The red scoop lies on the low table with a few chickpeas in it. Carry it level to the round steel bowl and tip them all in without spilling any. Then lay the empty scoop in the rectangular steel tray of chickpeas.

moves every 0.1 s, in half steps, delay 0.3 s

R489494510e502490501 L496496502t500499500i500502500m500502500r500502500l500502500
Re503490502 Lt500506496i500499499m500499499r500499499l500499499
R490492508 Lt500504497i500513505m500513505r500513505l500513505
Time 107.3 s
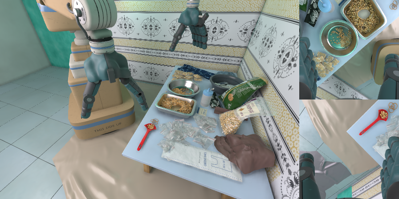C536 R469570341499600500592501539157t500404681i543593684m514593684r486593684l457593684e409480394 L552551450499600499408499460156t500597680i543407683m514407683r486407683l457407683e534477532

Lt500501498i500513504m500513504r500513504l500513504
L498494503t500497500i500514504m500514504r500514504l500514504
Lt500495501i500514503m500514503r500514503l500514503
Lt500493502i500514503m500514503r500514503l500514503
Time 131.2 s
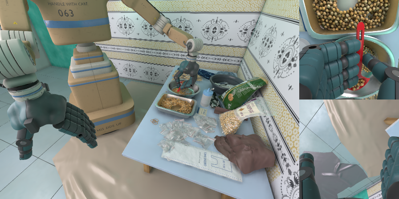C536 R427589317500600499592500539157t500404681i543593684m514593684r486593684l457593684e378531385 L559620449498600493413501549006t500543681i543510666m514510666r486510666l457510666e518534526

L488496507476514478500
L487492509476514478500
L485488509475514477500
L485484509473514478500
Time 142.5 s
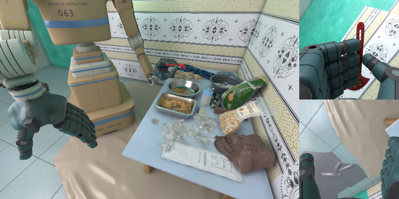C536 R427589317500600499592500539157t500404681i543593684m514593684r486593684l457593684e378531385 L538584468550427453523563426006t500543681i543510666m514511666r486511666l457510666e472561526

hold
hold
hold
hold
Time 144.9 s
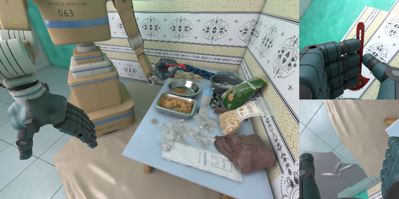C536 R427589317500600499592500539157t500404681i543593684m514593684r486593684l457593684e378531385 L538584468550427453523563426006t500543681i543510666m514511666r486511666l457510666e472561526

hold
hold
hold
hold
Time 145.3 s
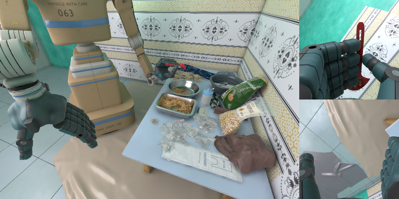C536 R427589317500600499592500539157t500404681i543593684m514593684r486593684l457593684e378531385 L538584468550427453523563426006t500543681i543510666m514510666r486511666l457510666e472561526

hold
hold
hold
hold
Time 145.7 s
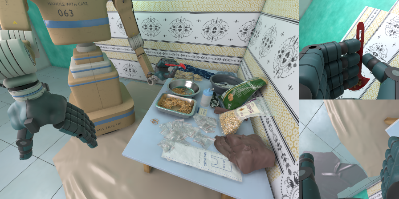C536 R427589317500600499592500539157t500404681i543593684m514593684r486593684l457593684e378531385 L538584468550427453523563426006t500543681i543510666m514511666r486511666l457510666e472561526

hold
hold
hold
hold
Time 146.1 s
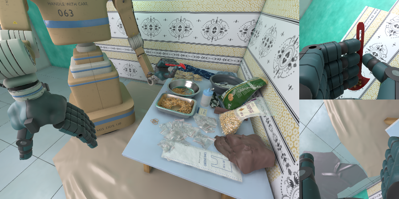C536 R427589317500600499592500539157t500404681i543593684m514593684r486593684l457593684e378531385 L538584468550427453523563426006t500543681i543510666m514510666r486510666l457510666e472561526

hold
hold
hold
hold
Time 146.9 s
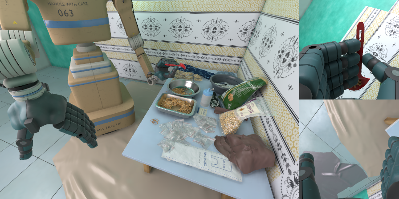C536 R427589317500600499592500539157t500404681i543593684m514593684r486593684l457593684e378531385 L538584468550427453523563426006t500543681i543510666m514511666r486511666l457510666e472561526

hold
hold
hold
hold
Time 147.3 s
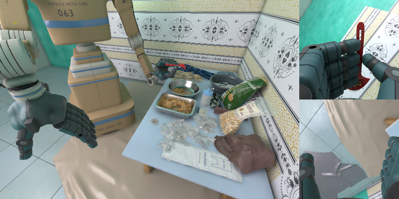C536 R427589317500600499592500539157t500404681i543593684m514593684r486593684l457593684e378531385 L538584468550427453523563426006t500543681i543510666m514510666r486511666l457510666e472561526

hold
hold
hold
hold
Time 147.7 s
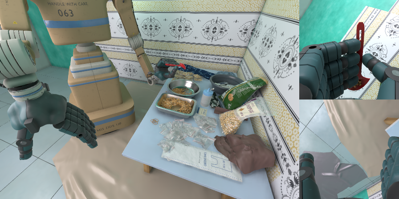C536 R427589317500600499592500539157t500404681i543593684m514593684r486593684l457593684e378531385 L538584468550427453523563426006t500543681i543510666m514510666r486510666l457510666e472561526

hold
hold
hold
hold
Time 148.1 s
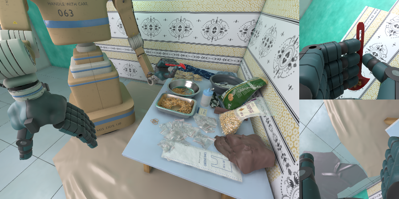C536 R427589317500600499592500539157t500404681i543593684m514593684r486593684l457593684e378531385 L538584468550427453523563426006t500543681i543510666m514511666r486511666l457510666e472561526

hold
hold
hold
hold
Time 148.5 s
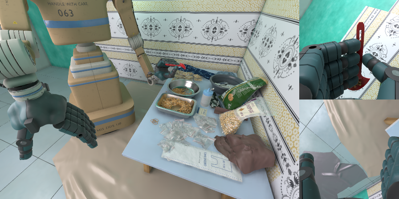C536 R427589317500600499592500539157t500404681i543593684m514593684r486593684l457593684e378531385 L538584468550427453523563426006t500543681i543510666m514510666r486511666l457510666e472561526

hold
hold
hold
hold
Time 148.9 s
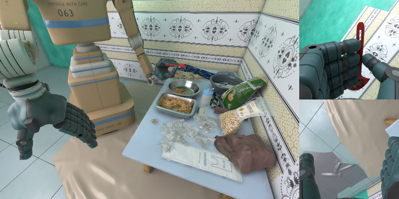C536 R427589317500600499592500539157t500404681i543593684m514593684r486593684l457593684e378531385 L538584468550427453523563426006t500543681i543510666m514510666r486511666l457510666e472561526

hold
hold
hold
hold
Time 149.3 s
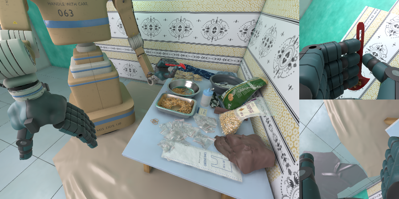C536 R427589317500600499592500539157t500404681i543593684m514593684r486593684l457593684e378531385 L538584468550427453523563426006t500543681i543510666m514510666r486511666l457510666e472561526

hold
hold
hold
hold
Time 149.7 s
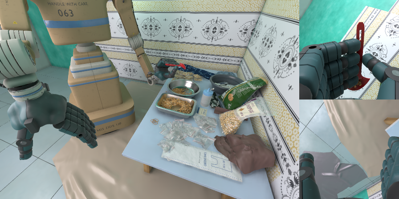C536 R427589317500600499592500539157t500404681i543593684m514593684r486593684l457593684e378531385 L538584468550427453523563426006t500543681i543510666m514510666r486510666l457510666e472561526

hold
hold
hold
hold
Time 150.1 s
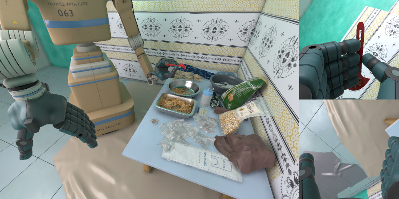C536 R427589317500600499592500539157t500404681i543593684m514593684r486593684l457593684e378531385 L538584468550427453523563426006t500543681i543510666m514511666r486511666l457510666e472561526

hold
hold
hold
hold
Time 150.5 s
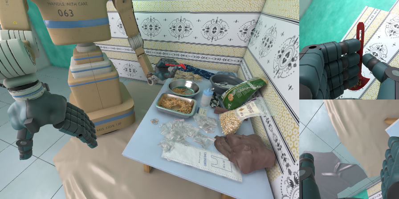C536 R427589317500600499592500539157t500404681i543593684m514593684r486593684l457593684e378531385 L538584468550427453523563426006t500543681i543510666m514511666r486511666l457510666e472561526

hold
hold
hold
hold
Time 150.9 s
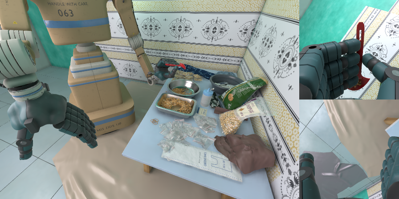C536 R427589317500600499592500539157t500404681i543593684m514593684r486593684l457593684e378531385 L538584468550427453523563426006t500543681i543510666m514510666r486511666l457510666e472561526

hold
hold
hold
hold
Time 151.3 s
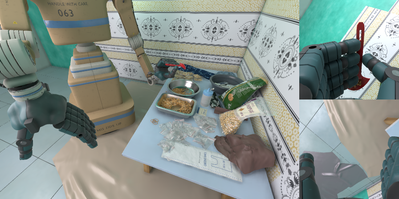C536 R427589317500600499592500539157t500404681i543593684m514593684r486593684l457593684e378531385 L538584468550427453523563426006t500543681i543510666m514510666r486511666l457510666e472561526

L500502500501500503500
L500512500503500507500
L501526503506502513500
L501540506510506521500
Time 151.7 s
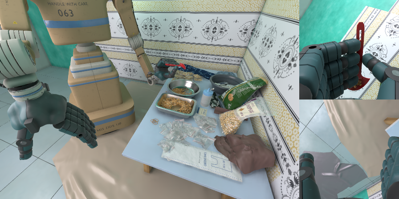C536 R427589317500600499592500539157t500404681i543593684m514593684r486593684l457593684e378531385 L538585468550427453522563426006t500543681i543510666m514510666r486510666l457510666e472561526

L507552507514510530500
L516558505519514538500
L527550503521518545500
L536540499526520548500
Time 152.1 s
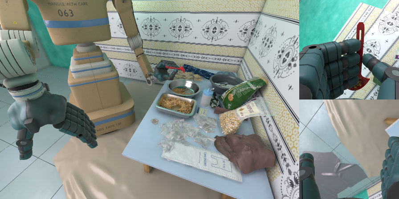C536 R427589317500600499592500539157t500404681i543593684m514593684r486593684l457593684e378531385 L539592469557437448512569429006t500543681i543510666m514510666r486511666l457510666e469561529

L537526495532522547500
L530516491536522544500
L521508485541522536500
L514504478547522527500
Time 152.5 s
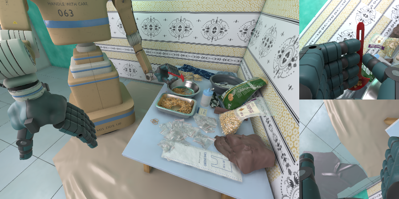C536 R427589318500600499592500539157t500404681i543593684m514593684r486593684l457593684e378531385 L546604468565467432478578442006t500543681i543511666m514511666r486511666l457511666e468554545

L504502472552524519500
L496502469555526511500
L493504470555526507500
L494508468554524504500
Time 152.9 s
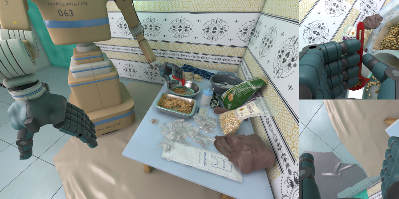C536 R427589318500600499592501539157t500404681i543593684m514593684r486593684l457593684e378531385 L551608464557507418451583473006t500543681i543511666m514511666r486511666l457511666e475540561

L499512468554520504500
L502516471557516508500
L507516474559508512500
L511516476557502515500
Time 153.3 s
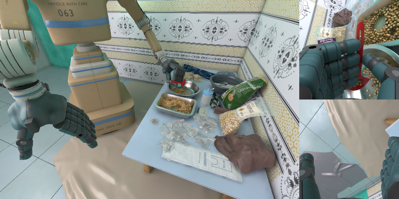C536 R427589317500600499592501539157t500404681i543593684m514593684r486593684l457593684e378531385 L550611457541543420446582517006t500543681i543511666m514511666r486511666l457511666e488529564

L519520481555492521500
L522522488553484529500
L524516492548480533500
L523510491543478537500
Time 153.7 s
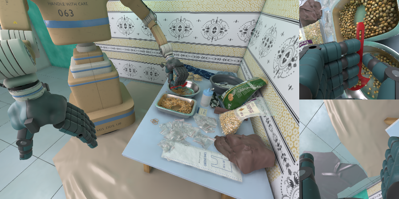C536 R427589317500600499592501539157t500404681i543593684m514593684r486593684l457593684e378531385 L552617452531576443440562550006t500543681i543511666m514511666r486511666l457511666e502528555

L520498491539476539500
L516486494538476541500
L512468496536478544500
L504450493533480545500
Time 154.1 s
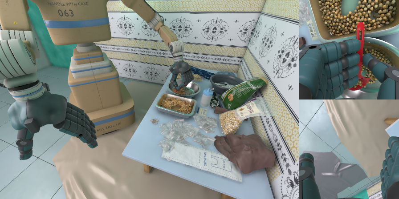C536 R427589317500600498592501539157t500404681i543593684m514593684r486593684l457593684e378531385 L557621450515596477421526555006t500543681i543511666m514511666r486511666l457511666e514533535

L487438475528482542500
L466438452522486536500
L450456433514490523500
L442478423508494510500
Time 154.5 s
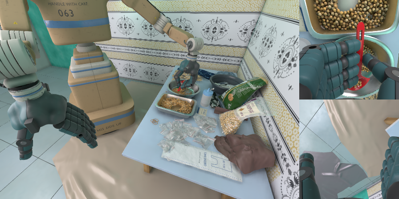C536 R427589317500600498592501539157t500404681i543593684m514593684r486593684l457593684e378531385 L559614449485599502411485543006t500543681i543511666m514511666r486511666l457511666e523532513

L438490418504496505500
L439492416502496504500
L439492416503496502500
L441492417502496501500
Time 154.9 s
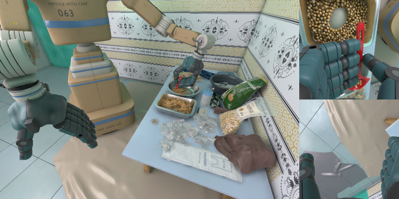C536 R427589317500600499592501539157t500404681i543593684m514593684r486593684l457593684e378531385 L548606434470595509412469536006t500543681i543511666m514511666r486511666l457511666e521536496

L442492416501496503500
L441492417501496503500
L441492417501496503500
L441492417502496501500
